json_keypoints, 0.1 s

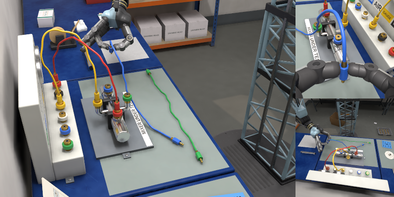R 641 -202 969, 47 68 -56, 86 -51 9, 8, tips 0 -18 156, 30 102 174, 0 14 159, -30 107 171. Base. Camera 998 957 1574, -33 -75 -57, -91 40 0
{"arm": {"points": [585.6, -284.0, 1036.8, 629.2, -195.0, 967.7, 653.6, -209.5, 970.3], "thumb": [0.0, -18.2, 156.4], "index": [30.3, 102.2, 173.8], "middle": [0.0, 13.5, 159.2], "ring": [-30.3, 107.1, 170.8]}, "base": [0.0, 0.0, 0.000]}

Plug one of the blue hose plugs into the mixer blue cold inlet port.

{"arm": {"points": [603.3, -233.0, 1021.4, 660.6, -138.7, 973.3, 676.8, -150.4, 973.8], "thumb": [0.0, 2.6, 144.2], "index": [30.3, 108.2, 169.6], "middle": [0.0, -19.8, 134.8], "ring": [-30.3, 106.7, 171.0]}, "base": [-0.1, 0.0, 0.000]}
